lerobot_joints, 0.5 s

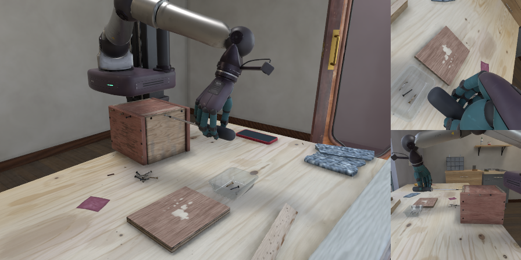R joints -64 69 49 53 113 -87 -74, 192 608 155, -24 -12 -96, 97 -5 -24, 22, tips 15 27 124, 23 64 125, 4 65 125, -13 61 121, -28 61 109. Torso joints 741. Camera 825 1052 422, -73 -60 -32, -64 77 0
{"j1.pos": -63.8, "j2.pos": 68.9, "j3.pos": 48.5, "j4.pos": 53.1, "j5.pos": 112.5, "j6.pos": -87.1, "j7.pos": -74.3, "grip.pos": 23, "thumb_x.pos": 15.4, "thumb_y.pos": 26.8, "thumb_z.pos": 124.2, "index_x.pos": 22.9, "index_y.pos": 63.6, "index_z.pos": 125.5, "middle_x.pos": 3.6, "middle_y.pos": 64.6, "middle_z.pos": 124.5, "ring_x.pos": -12.5, "ring_y.pos": 61.0, "ring_z.pos": 121.2, "little_x.pos": -27.7, "little_y.pos": 61.0, "little_z.pos": 109.0, "t1.pos": 741.3}

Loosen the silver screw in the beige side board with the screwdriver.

{"j1.pos": -52.5, "j2.pos": 73.4, "j3.pos": 59.6, "j4.pos": 50.4, "j5.pos": 124.3, "j6.pos": -83.3, "j7.pos": -86.5, "grip.pos": 8, "thumb_x.pos": 16.3, "thumb_y.pos": 62.0, "thumb_z.pos": 110.0, "index_x.pos": 20.4, "index_y.pos": 41.7, "index_z.pos": 116.5, "middle_x.pos": 3.5, "middle_y.pos": 53.9, "middle_z.pos": 119.8, "ring_x.pos": -12.5, "ring_y.pos": 58.0, "ring_z.pos": 120.4, "little_x.pos": -27.5, "little_y.pos": 61.8, "little_z.pos": 109.0, "t1.pos": 741.3}
